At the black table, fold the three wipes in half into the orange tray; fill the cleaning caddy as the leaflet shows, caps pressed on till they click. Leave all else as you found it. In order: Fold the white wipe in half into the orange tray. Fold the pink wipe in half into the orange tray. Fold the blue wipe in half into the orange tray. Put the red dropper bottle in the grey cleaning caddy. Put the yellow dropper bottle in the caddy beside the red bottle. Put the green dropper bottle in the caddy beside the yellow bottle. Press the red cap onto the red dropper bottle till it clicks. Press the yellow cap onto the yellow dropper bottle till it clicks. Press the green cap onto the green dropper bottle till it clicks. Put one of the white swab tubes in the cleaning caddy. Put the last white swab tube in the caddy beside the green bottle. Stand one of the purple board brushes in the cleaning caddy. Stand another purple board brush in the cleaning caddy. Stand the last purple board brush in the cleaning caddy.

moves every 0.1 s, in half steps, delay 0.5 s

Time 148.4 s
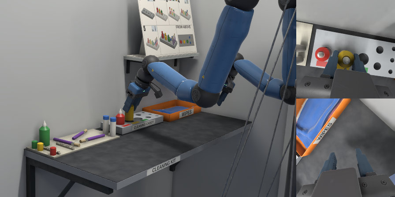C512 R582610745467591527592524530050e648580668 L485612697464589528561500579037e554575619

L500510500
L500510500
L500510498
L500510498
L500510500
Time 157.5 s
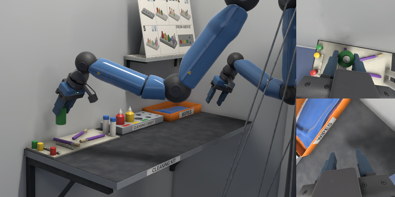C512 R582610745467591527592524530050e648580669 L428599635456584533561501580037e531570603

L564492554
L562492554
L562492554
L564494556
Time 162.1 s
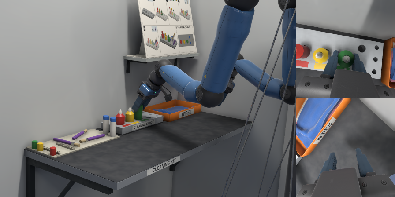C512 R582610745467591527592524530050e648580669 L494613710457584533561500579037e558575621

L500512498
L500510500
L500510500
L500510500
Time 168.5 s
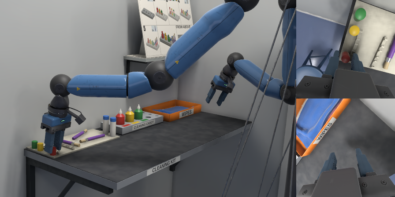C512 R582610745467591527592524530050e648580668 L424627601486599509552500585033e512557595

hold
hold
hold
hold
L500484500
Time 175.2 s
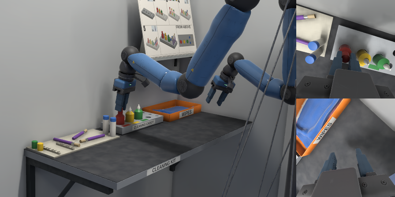C512 R582610745467591527592524530050e648580668 L476609685485599509552500585020e541569625

L500498500
hold
hold
L500502500
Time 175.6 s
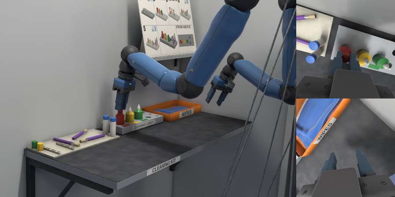C512 R582610745467591527592524530050e648580669 L476608685486599509552500585020e540569625

L500504500
L500504500
L500504500
hold
L502502498
hold
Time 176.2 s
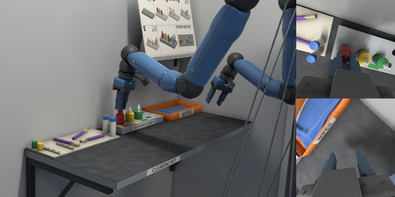C512 R582610745467591527592524530050e648580669 L476608685486599509552500585020e540569625

hold
L500500500500500500512
hold
hold
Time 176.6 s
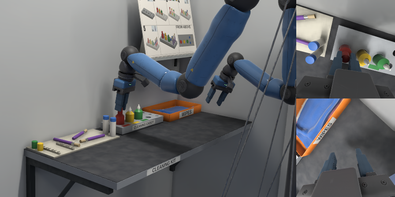C512 R582610745467591527592524530050e648580668 L476609685486599509552500585020e541569625

hold
hold
hold
hold
hold
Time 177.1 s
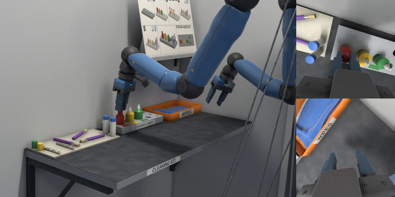C512 R582610745467591527592524530050e648580668 L476609685485598509552500585020e541569625

L500482498
L499468494502500502500
L487468477503500505500
L472478457503498505500
L459490442503496505500
L449498434503496505500
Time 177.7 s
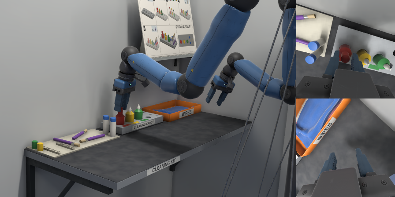C512 R582610745467591527592524530050e648580669 L476609684485599509552500585032e541569625

L445502431503498505500
L445500433501498504500
L445500433501496504500
L443502433501496504500
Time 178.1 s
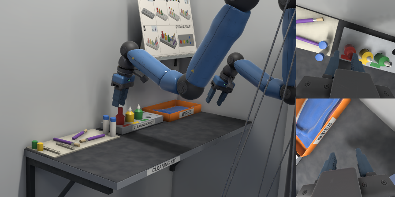C512 R582610745467591527592524530050e648580669 L472603678482598511551500586032e540570621

L443504433501496504500
L443506433501496504500
L445510433501496504500
L444510435501496504500
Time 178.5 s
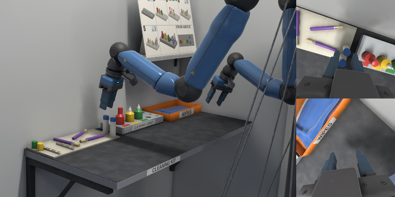C512 R582610745467591527592524530050e648580668 L460603663479597513550500587032e537571615

L442512437501496504500
L442516437501496504500
L442516435501496504500
L444518437501496504500
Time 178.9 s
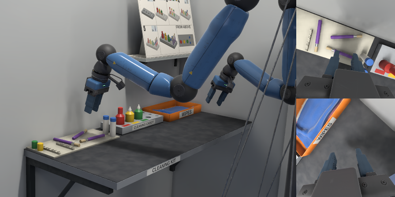C512 R582610745467591527592524530050e648580668 L447604648476596513547500588032e532569610

L443520439501496504500
L443524439501496504500
L441526441
L442530445
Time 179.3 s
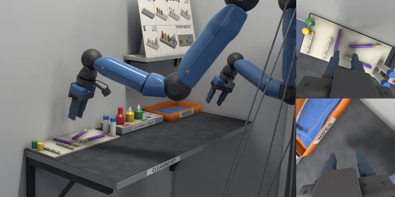C512 R582610745467591527592524530050e648580668 L434608633473595514544500590032e525566605

L452540457
L463548470
L481546486
L493538496
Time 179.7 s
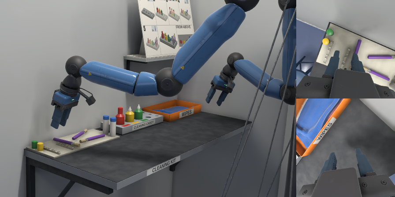C512 R582610745467591527592524530050e648580668 L421613619470594514542500591032e516561601

L500522502
hold
hold
hold
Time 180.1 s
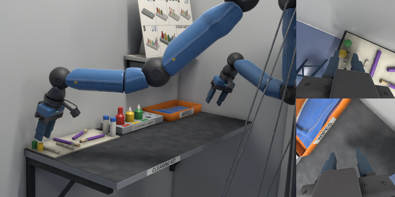C512 R582610745467591527592524530050e648580668 L411622611470594514542500591032e507552598

L500500500502500500468
hold
hold
hold
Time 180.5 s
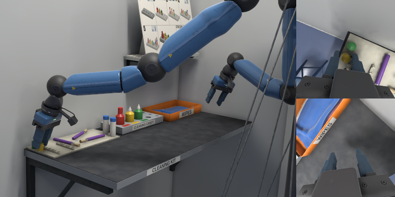C512 R582610745467591527592524530050e648580668 L410626611469594514542500591032e506551598

hold
hold
hold
hold
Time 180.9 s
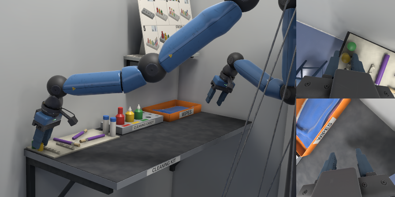C512 R582610745467591527592524530050e648580669 L410626611469594515542500591031e506551598

L502484502
L504464503
L511448508
L521442519500504500500
L534448534500506500500
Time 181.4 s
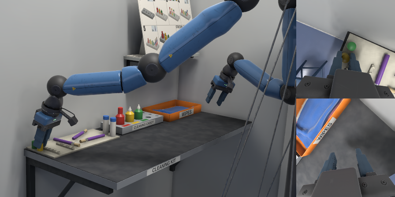C512 R582610745467591527592524530050e648580668 L410626611469594515542500591020e506551598

L547458547500506500500
L554466554500506500500
L557474557500506498500
L557478559500506498500
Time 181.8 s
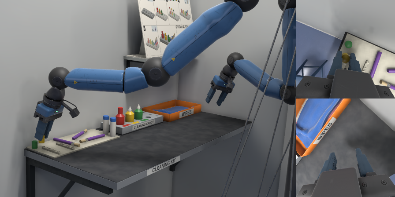C512 R582610745467591527592524530050e648580668 L413616613469594515543500590020e511556599

L557482561500506500500
L557484561500506500500
L556484563500506498500
L556486563500506498500
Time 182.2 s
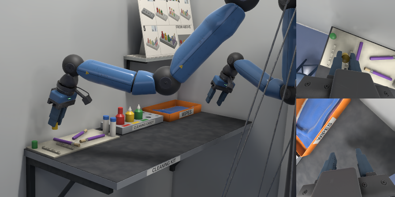C512 R582610745467591527592524530050e648580669 L424608624470594516547500588020e520564603

L554486563500506500500
L554486563500506500500
L554486565500508498500
L556490565500508498500
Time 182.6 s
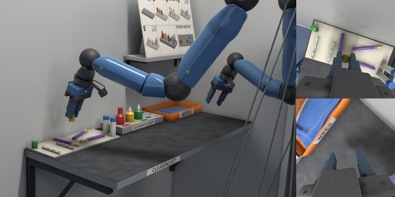C512 R582610745467591527592524530050e648580669 L437604638471594517550500586020e529568607

L554488565502508500500
L554490563500506500500
L554492565500506500500
L554492565500508500500
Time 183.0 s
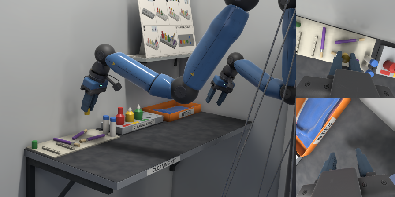C512 R582610745467591527592524530050e648580669 L449601652472594518555500584020e535571611

L554494565500508498500
L554496565502506498500
L553498566502506500500
L551500566
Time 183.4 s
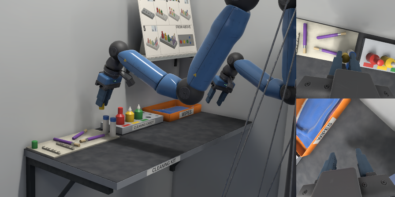C512 R582610745467591527592524530050e648580669 L461599666472594520559500581020e541572615

L550502566500502500500
L546506563
L539512557
L524520540
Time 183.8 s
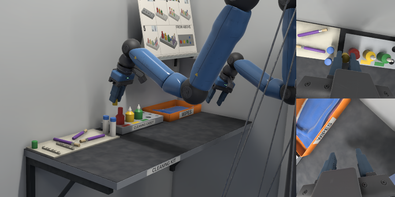C512 R582610745467591527592524530050e648580669 L474598681473594522563500578020e545573619

L510526519
L503518505
hold
hold
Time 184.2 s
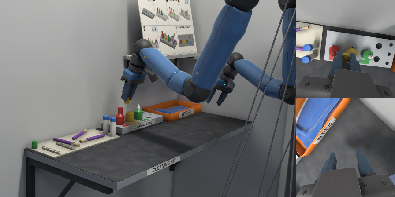C512 R582610745467591527592524530050e648580669 L484600695474594521564500577020e547572624

hold
L500502500
L502504498
L503506496
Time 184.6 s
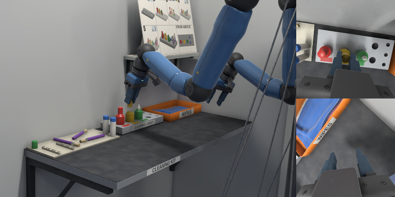C512 R582610745467591527592524530050e648580668 L485603697474594522564500577020e548572625

L500506498
L500506500
L500504500
L500504500
L500506500
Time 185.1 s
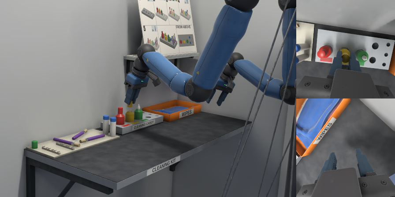C512 R582610745467591527592524530050e648580668 L485604697474594522564500577020e549572624

L500506500
L500506500
L500506500
L500506500
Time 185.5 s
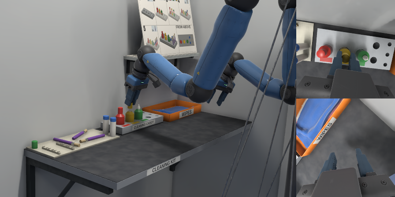C512 R582610745467591527592524530050e648580668 L485605697474594522564500577020e549572624

L500506500
L500506498
L502506498
L502506500
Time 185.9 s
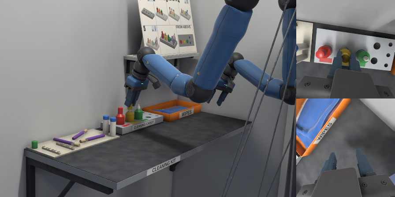C512 R582610745467591527592524530050e648580668 L485607697474594522564500577020e549572624

L500508500
L500512500
hold
L500512498
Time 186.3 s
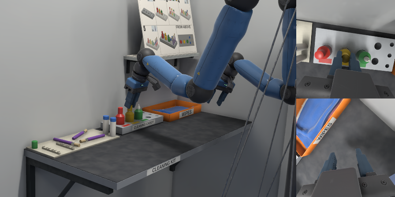C512 R582610745467591527592524530050e648580668 L485608697474594522564500577020e549573623

hold
hold
L500508500
L500504500
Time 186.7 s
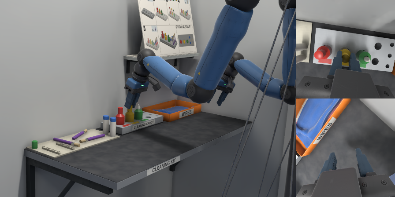C512 R582610745467591527592524530050e648580668 L485609697473594522564500577020e549573623

L500502500
L500498500
L500496498
L500492500
L500494500
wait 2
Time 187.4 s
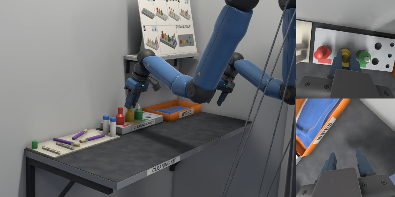C512 R582610745467591527592524530050e648580668 L485609697474594522564500577020e549573624

L500502500
L500504500
L500504500
L500504500
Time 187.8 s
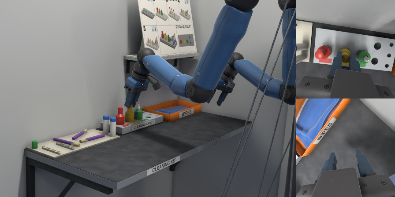C512 R582610745467591527592524530050e648580669 L485608697474594522564500577020e549572624

hold
hold
L500502498500500500512
hold
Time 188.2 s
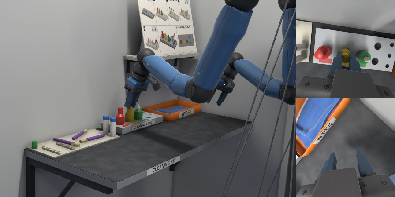C512 R582610745467591527592524530050e648580669 L485608697474594522564500577020e549572624

hold
hold
hold
hold
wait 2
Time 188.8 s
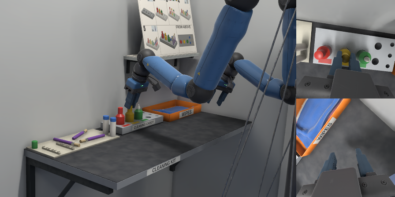C512 R582610745467591527592524530050e648580668 L485609697473594522564500577022e549573623

L502482498
L501466494
L492464480504498503500
L479468463505496505500
L462482447503496505500
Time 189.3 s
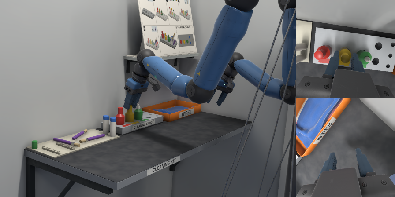C512 R582610745467591527592524530050e648580668 L485609697474594522564500577032e549573623

L450492438501496504500
L445498433504494503500
L445500433504494503500
L445500433501494504500
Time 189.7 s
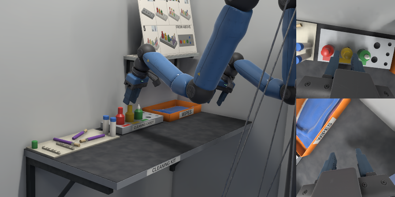C512 R582610745467591527592524530050e648580669 L483602692471593523563500578032e549573621

L444502435501494506500
L444504435503494505500
L444506437503494505500
L442508437501494504500
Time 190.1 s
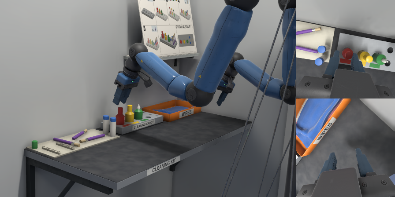C512 R582610745467591527592524530050e648580668 L471601678468592524560499580032e548574615

L442510437501494504500
L441512439503494505500
L439512440503494505500
L439514440501494504500
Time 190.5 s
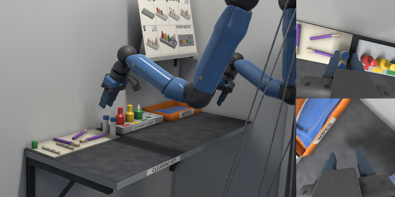C512 R582610745467591527592524530050e648580668 L459602664464590525556500583032e545575611

L441518439501494506500
L441518441503494507500
L441518442503492505500
L439520442501492504500
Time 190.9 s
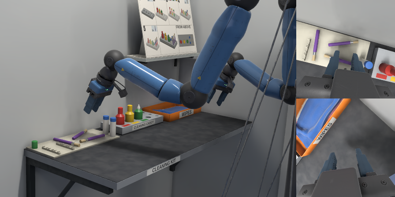C512 R582610745467591527592524530050e648580668 L445604650460588525552500585032e540574607

L438520444501494504500
L438522444503494505500
L438524444503494505500
L437524448501496504500
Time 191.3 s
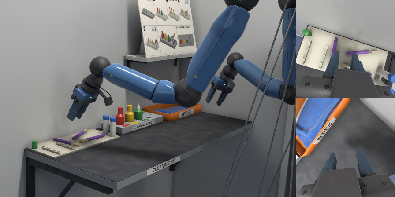C512 R582610745467591527592524530050e648580668 L432609637456586524548500588032e534572604

L439526452
L448538465
L459546481
L475544493
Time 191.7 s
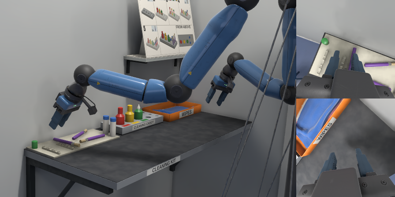C512 R582610745467591527592524530050e648580668 L418614624452585524544500590032e525567600

L492536500
L500520502
hold
hold
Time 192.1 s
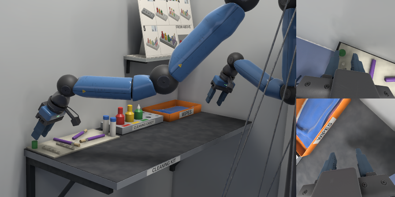C512 R582610745467591527592524530050e648580668 L406622616451584524544500590032e513558598

hold
L502502500500500500468
hold
hold
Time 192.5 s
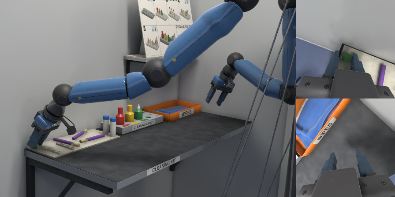C512 R582610745467591527592524530050e648580668 L404627616451584524543500590032e510555598

L500498500
hold
hold
hold
